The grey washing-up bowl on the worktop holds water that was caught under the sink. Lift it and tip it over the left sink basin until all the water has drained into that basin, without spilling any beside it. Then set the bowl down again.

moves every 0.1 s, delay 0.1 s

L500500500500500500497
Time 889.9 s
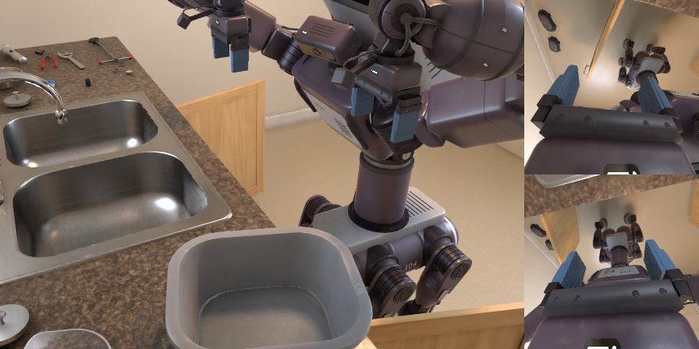C532 R482602532500600501457499590094e449574609 L548594436500600500457499590094e629577447

L500503496500498501500
L500507490501495503494
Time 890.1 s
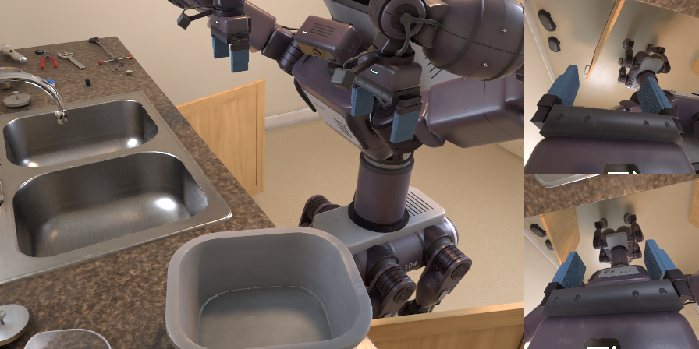C532 R482602532500600501457499590094e449574609 L548594436500600500457499590094e629577447

L500512482503490504500
L500517474504486506496
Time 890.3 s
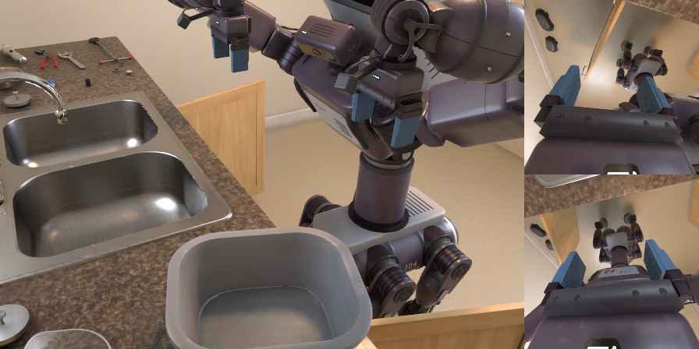C532 R482602532500600501457499590094e449574609 L548596433497600501453497588088e630577447

L500520471504483507500e508510499
L500521472503483508497e508517494
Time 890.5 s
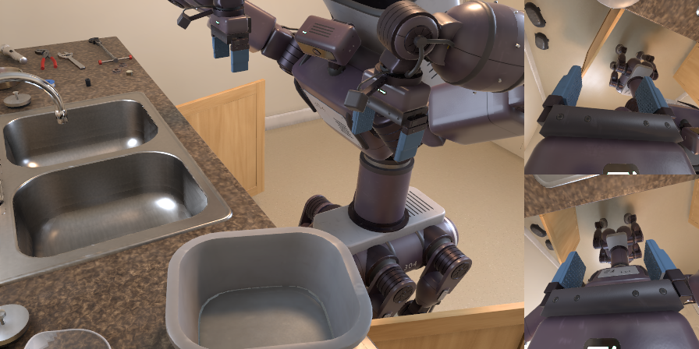C532 R482602532500600501457499590094e449574609 L548600428492600504443492582086e631578448

L499521473503483508500e507516494
L498520474504483508497e507512496
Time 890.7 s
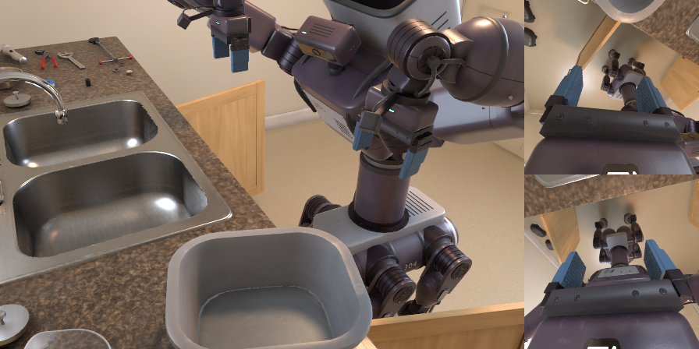C532 R482602532500600501457499590094e449574609 L548605422486599505434487574083e633581446

L498519476504483508500e506508498
L498518478504483508497e505505501
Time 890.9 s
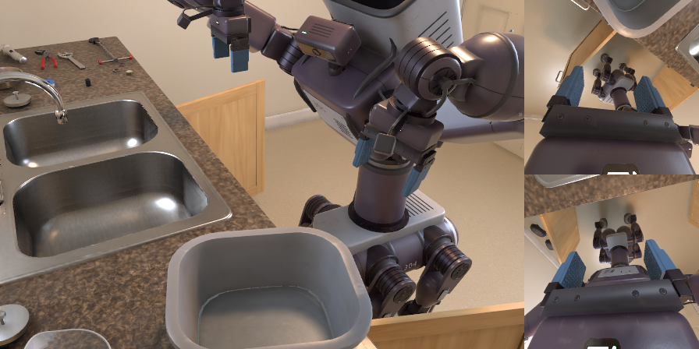C532 R482602532500600501457499590094e449574609 L548609417480598507427481565080e634583446

L498519479504483507500e504503503
L496518481504483507500
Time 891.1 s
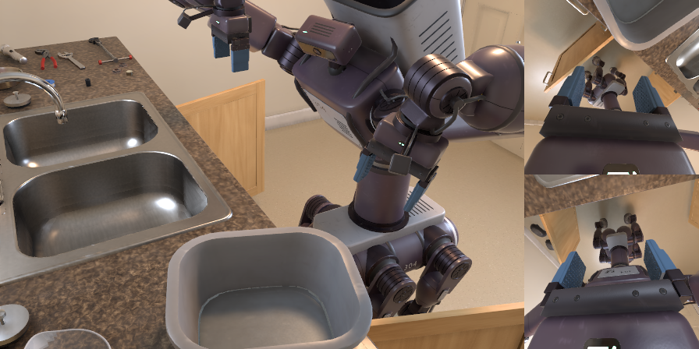C532 R483602532500600501457499590094e449574609 L547612412474596507421474555077e636585445

L496517482503483508500
L497516484503483508495
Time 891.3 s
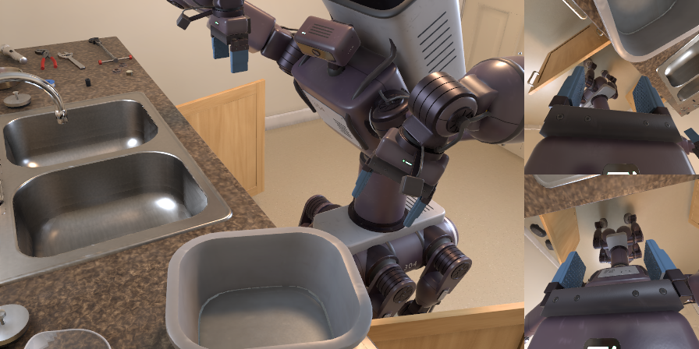C532 R482602532500600501457499590094e448574609 L546616408468595507416469544077e636585446

L497517485504483508500
L495517486504483507497
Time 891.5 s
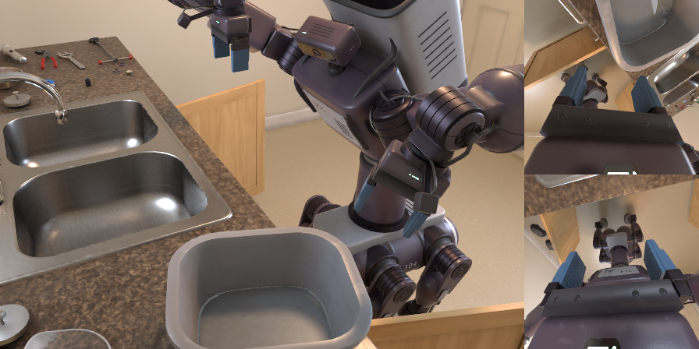C532 R483601532500600501457499590094e449574609 L546620405462593505413463533072e637585447

L495516487504483507500
L495515490504483508500
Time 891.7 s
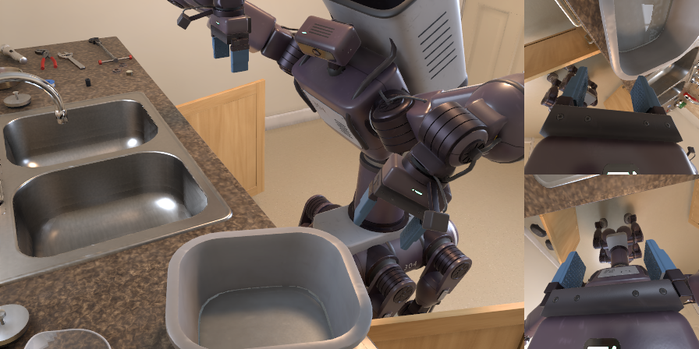C532 R482602532500600501457499590094e448574609 L544623402458591503412458521069e637585447

L495515491504483508500
L494515492503483508495
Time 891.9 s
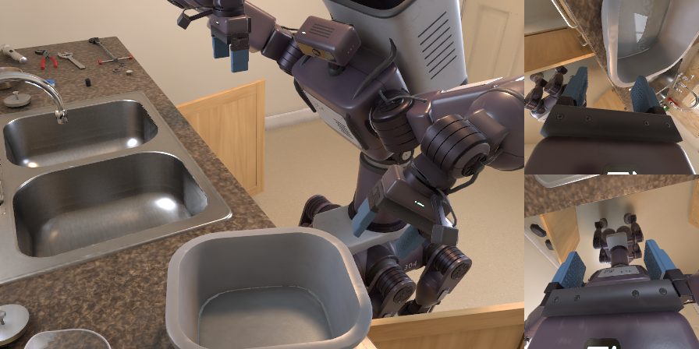C532 R482602532500600501457499590094e448574609 L543626400452588500413452508069e638585448

L493515494503486506500
L494515496502491504500
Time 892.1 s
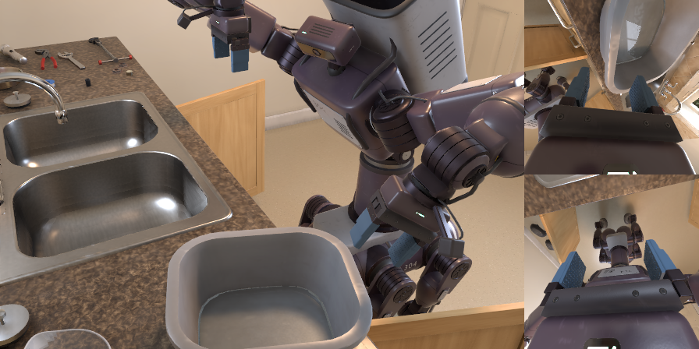C532 R482602532500600501457499590094e449574609 L542630399448585496415448497064e638585448

L495512497501496502500
L498507499500498501500
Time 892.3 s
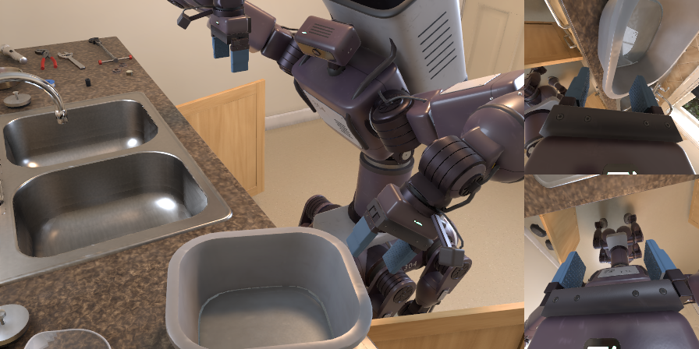C532 R482602532500600501457499590094e448574609 L541633398446584495416446492064e638584448

L499501500
hold
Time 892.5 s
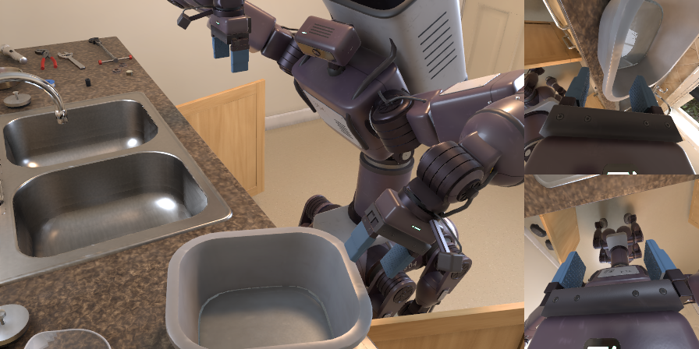C532 R482602532500600501457499590094e448574609 L540634398446584494417446491064e637584448

hold
hold
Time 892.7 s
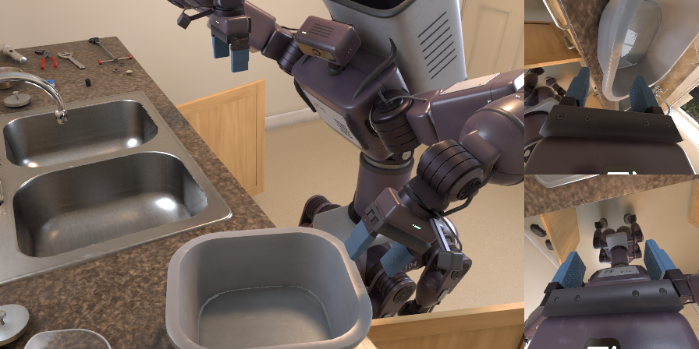C532 R482602532500600501457499590094e449574609 L540633398446584494417446491064e638584448

L495508500
L489516500
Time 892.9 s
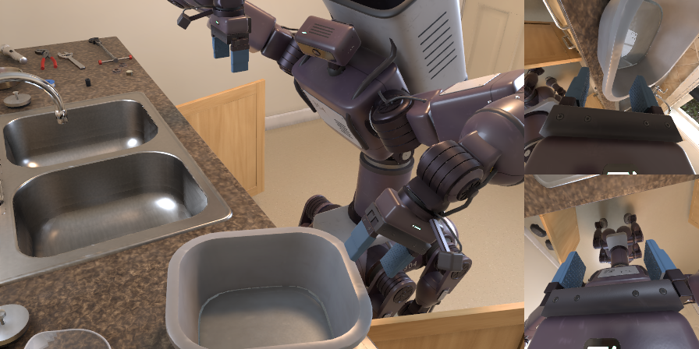C532 R482602532500600501457499590094e448574609 L540634398446584494417446491064e637584448

L484524499
L483526498
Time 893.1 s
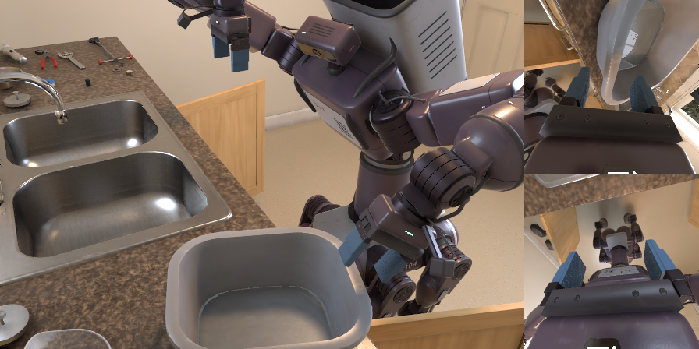C532 R482602532500600501457499590094e449574609 L538637398446584494417446491064e636585446

L483527499
L483525500500500500483
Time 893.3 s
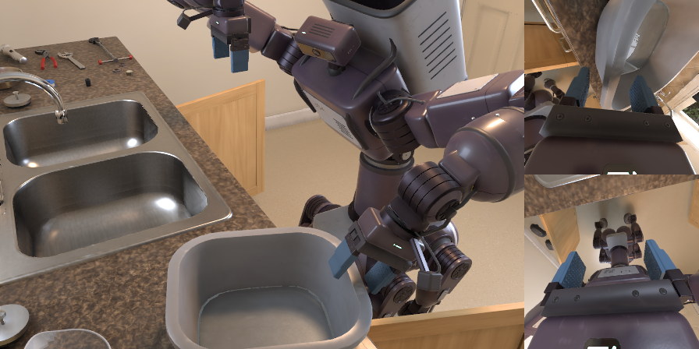C532 R482602532500600501457499590094e448574609 L534643398446584494417446491064e633585443

L486520500
L491514499
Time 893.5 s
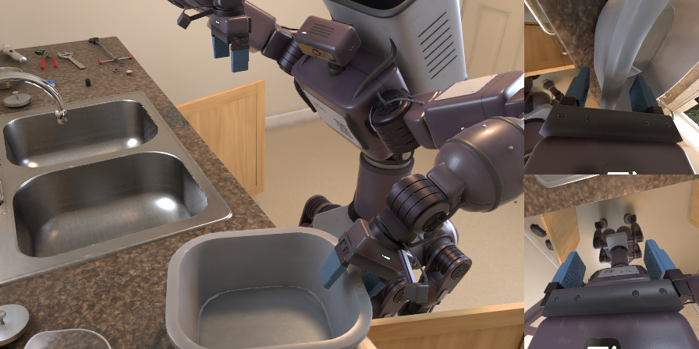C532 R482602532500600501457499590094e449574609 L531648398446584494416446491064e630586440

L496507500
hold
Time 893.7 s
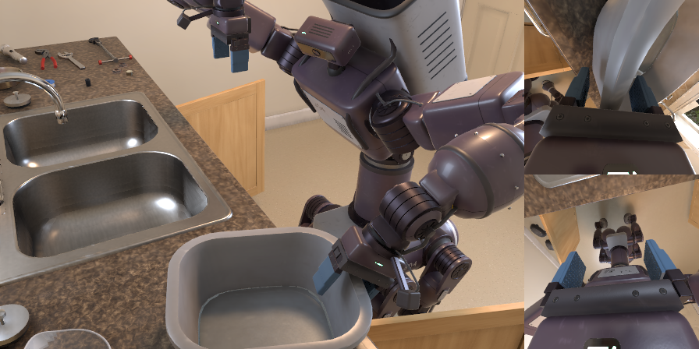C532 R482602532500600501457499590094e448574609 L529651398446584494416446491060e628587439

hold
L500500500500500500460
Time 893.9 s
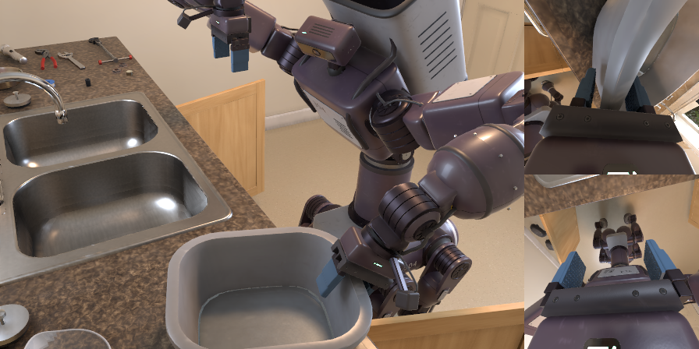C532 R482602532500600501457499590094e449574609 L529651398446584494417446491047e628587438

L500500500500500500460
L500500500500500500467
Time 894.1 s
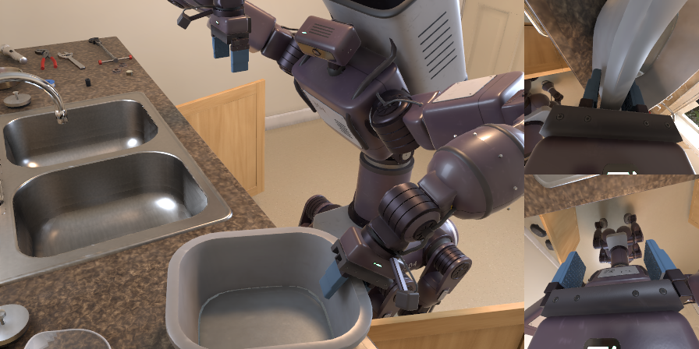C532 R482602532500600501457499590094e449574609 L529651398446584494416446491026e628587438

hold
hold
